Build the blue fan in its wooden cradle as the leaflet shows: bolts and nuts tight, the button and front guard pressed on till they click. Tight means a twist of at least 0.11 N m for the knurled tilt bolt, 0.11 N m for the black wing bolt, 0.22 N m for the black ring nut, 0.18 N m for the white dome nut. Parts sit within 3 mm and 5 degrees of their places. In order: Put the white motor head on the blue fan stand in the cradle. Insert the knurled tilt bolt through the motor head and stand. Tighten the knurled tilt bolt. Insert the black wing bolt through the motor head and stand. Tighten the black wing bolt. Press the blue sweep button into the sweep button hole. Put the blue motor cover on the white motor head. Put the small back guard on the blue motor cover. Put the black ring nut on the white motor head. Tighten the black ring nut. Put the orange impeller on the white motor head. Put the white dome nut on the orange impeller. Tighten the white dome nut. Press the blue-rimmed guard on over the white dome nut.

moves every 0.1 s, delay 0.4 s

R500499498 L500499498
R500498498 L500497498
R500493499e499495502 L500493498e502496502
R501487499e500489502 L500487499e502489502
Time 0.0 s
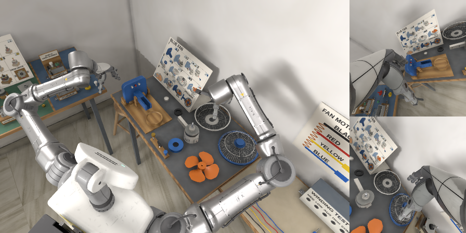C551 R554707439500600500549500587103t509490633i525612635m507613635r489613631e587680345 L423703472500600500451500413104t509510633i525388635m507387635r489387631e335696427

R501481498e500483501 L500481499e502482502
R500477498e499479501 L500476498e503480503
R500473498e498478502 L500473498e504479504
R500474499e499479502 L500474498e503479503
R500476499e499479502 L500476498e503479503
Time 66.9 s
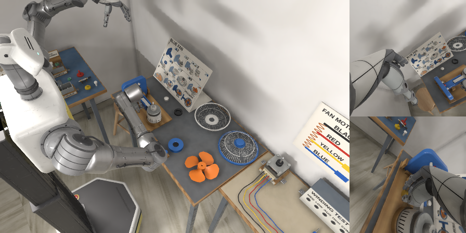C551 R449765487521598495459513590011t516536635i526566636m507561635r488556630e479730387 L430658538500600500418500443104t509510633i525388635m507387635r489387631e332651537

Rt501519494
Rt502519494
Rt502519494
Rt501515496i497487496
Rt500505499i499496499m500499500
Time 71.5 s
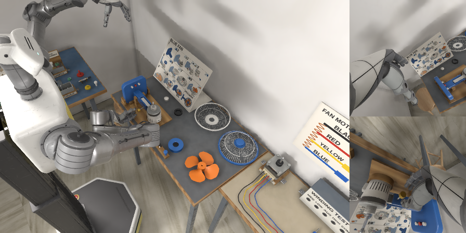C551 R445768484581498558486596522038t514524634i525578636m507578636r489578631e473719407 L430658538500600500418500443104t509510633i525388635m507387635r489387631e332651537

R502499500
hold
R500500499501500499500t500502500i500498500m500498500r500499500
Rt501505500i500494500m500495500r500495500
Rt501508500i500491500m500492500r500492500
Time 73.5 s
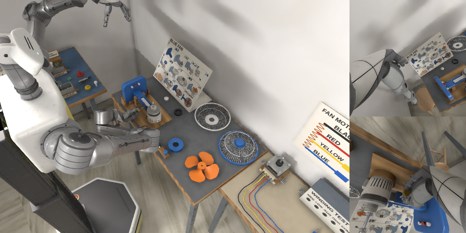C551 R449768486581498558486597522014t516535633i525566635m507566635r489560631e474722403 L430658538500600500418500443104t509510633i525388635m507387635r489387631e332651537

Rt500509497
Rt500509498
Rt500509498
Rt500509498
R501499500t500510497
R503499501t500510497
R505499502t500510497
R505499503t500509497
R505499503t500509497
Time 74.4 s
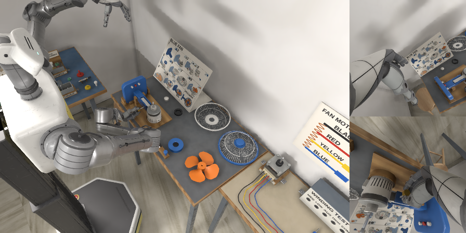C551 R449768487581500558485597521015t516535634i525566635m507566635r489560631e474722403 L430658538500600500418500443104t509510633i525388635m507387635r489387631e332651537

R505499502t500509497
R505499502t500509497
R504499502t499509498
R504499502t499509498
R505499502t499509498
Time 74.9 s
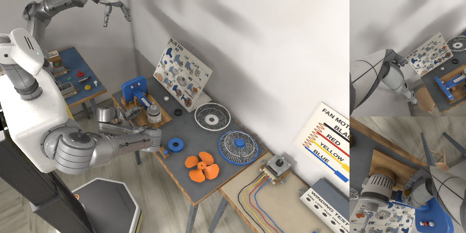C551 R452768489581500558485597521014t516535633i525566635m507566635r489560631e475721403 L430658538500600500418500443104t509510633i525388635m507387635r489387631e332651537

R505499503t499510497
R505499502t499510497
R503499501t499510497
Rt500512496
Rt500514496i499493498m500496498
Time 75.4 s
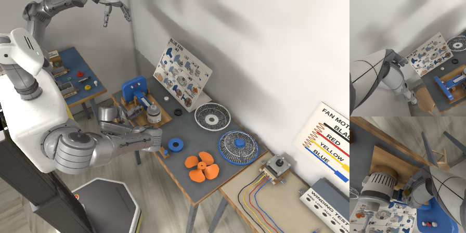C551 R454768490581500558485597521015t516535634i525565635m507566635r489560631e476720404 L430658538500600500418500443104t509510633i525388635m507387635r489387631e332651537

Rt500516495i499492498
R501499499503500502500t500515496
R501499499516501512500t500514496i499493498
R501500499532501523500t500514496
R501500499540500529500t499513496i499494498e515519459
R501499499542499530500t499513496
R501499499543499529500t499513496e503521461
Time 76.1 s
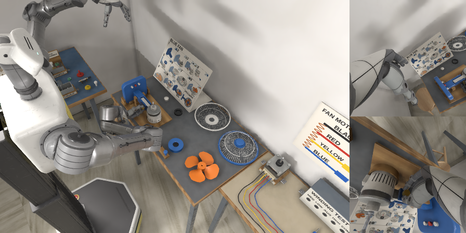C551 R455768491581500558482595525014t516535634i525565635m507565635r489560631e478721401 L429658538500600500418500443104t509510633i525388635m507387635r489387631e332651537

R501500499543499529500t499513497
R501500499542499529500t499512497e492516479
R501500499542499529500t499512497
R501500499543499529500t499512496e482510503
R501500499540499527500t499509497i499495498m500497499
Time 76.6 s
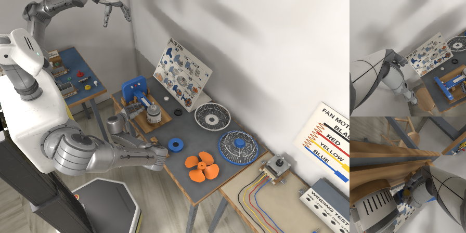C551 R455768491582501557447538576014t516535634i525565635m507566635r489560631e480732381 L430658538500600500418500443104t509510633i525388635m507387635r489387631e332651537

R501500499525499516500t500503499i500498499m500499499
R501500499505500503500t500499500i500501500m500501500
R501499499482500486500r500501500
R501499499464500474500t500499500i500501500m500501500r500502500e522490493
R501499499455500468500t500499500i500501500
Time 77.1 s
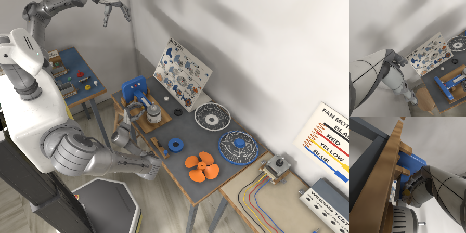C551 R455768491581501559448455572014t516535634i525565635m507566635r489560631e472738380 L429658538500600500418500443104t509510633i525388635m507387635r489387631e332651537

R500499499453500466500t500497500i500503500m500503500r500504500e514487508
R499498499453500466500t499494500i500508500m500506500r500508500
R499499499453500466500t499495500i500509500m500507500r500511500e504478536
R498500499452500467500m500504500r500509500
R498499499452501467500i500502500
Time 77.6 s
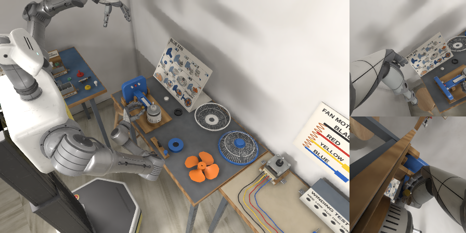C551 R455768491582500558443512581018t516533634i525567635m507568635r489562631e479734379 L430658538500600500418500443104t509510633i525388635m507387635r489387631e332651537

R498498498452501467500i500499501m500500501
R498497498453501467500t500502501i500500501r500498500e466489545
R498498498453502466500t501506500i500497500m500496500r500494500
R498498498456502468500t501509500i500493500m500492500r500495500e452500532
R498497499470502479500t500501500i500490500m500495500r500495500
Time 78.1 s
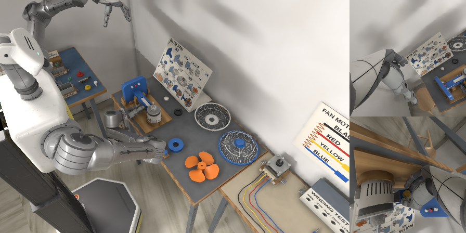C551 R455768491581499559477592532031t515527634i525576635m507574635r489574631e476723400 L430658539500600500418500443104t509510633i525388635m507387635r489387631e332651537

R499498498487502491500i500494500m500495500r500495500
R500499498498501498500i500495500m500496500
R500499498505501504500t501505499i499498499m500499500
R500499499521501515500t501511497i499496498m500499499
R500499499538501527500t502517495i499493497m500497498r500496500e529515466
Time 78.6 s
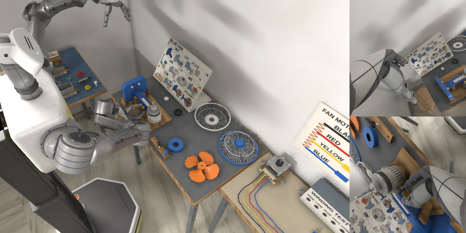C551 R454768491581500559525591466020t515531635i525568636m507568635r489568631e460721413 L429658539500600500418500443104t509510633i525388635m507387635r489387631e332651537

R501499498546500533500t501516496
R501499498548500534500t501515496i499493498
R501499498548500533500t501514496
R501500498549499533500t501514496
R501500498550499534500t501513496e508521449
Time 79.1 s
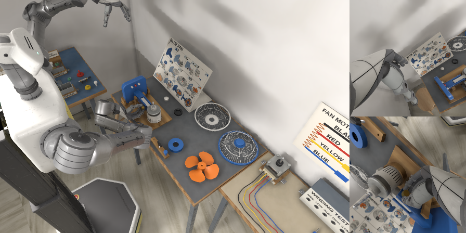C551 R454768491582501557499600499015t516533634i525565635m507565634r489563631e469727401 L429658539500600500418500443104t509510633i525388635m507387635r489387631e332651537

R501500498549499533500t501513496i499492497
R501500498546499531500t501513496e494516469
R501501498545498530500t501513496e487515479
R501501498545498530500t500512497
R500502498545499531500t500511497i498492498
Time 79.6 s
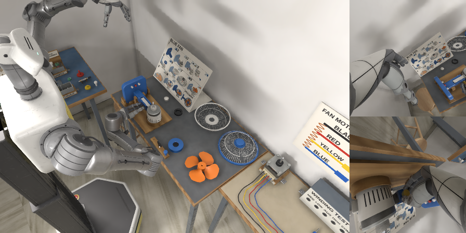C551 R454768491582501557450550571014t516534634i525565635m507565634r489561631e474738376 L429658538500600500418500443104t509510633i525388635m507387635r489387631e332651537

R499501499532498522500t500505499i499496499m500499500
R499501499513499508500t500499500i500499500m500499500
R500500499489500491500i500501500m500501500r500501500
R501500499469500478500t500499500i500501500e512498487
R501499499459500470500i500501500m500501500r500502500e519492494
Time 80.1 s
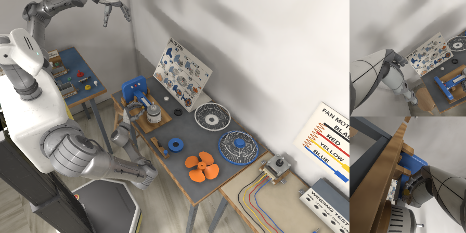C551 R455768491582501558448457574014t516535634i525566635m507565635r489561631e467743374 L429658538500600500418500443104t509510633i525388635m507387635r489387631e332651537

R500498499458499469500t500498500i500502500m500501500r500503500e520486508
R499499499457500469500t499495500i500505500m500505500r500506500e515485519
R499499499455500468500i500506500m500507499r500509500
R498500499452500467500i500506500m500506500r500510500e501482540
R498499498452500467500i499503500m500502500
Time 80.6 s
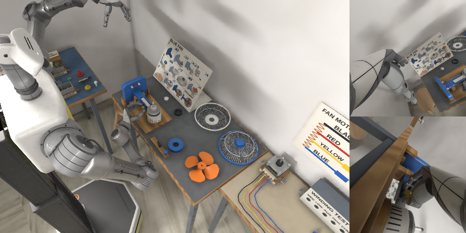C551 R455768491582500558442503582018t516533634i526567635m507568635r489562631e473740372 L430658538500600500418500443104t509510633i525388635m507387635r489387631e332651537

R498499498452501466500
R499499499453502466500
R499498499453502467500t501504500i500498500m500498500r500497500
R499497499453502467500t501505500i500495500m500495500r500493500
R499497499461502473500i500491500m500491500r500495500
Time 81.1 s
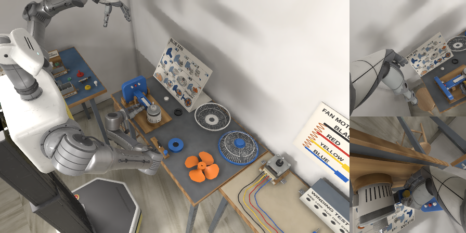C551 R455768491580499559470586541029t515528634i525574635m507574635r489574631e474731391 L430658538500600500418500443104t509510633i525388635m507387635r489387631e332651537

R499497499477502484500t500502499i500501500m500501500
Rt500505499i500501500m500503500
R501499498500502500500t501510497i500500499m500503499
R500499499511501508500t501513496i499496498m500498499
R500499499528501520500t501513496
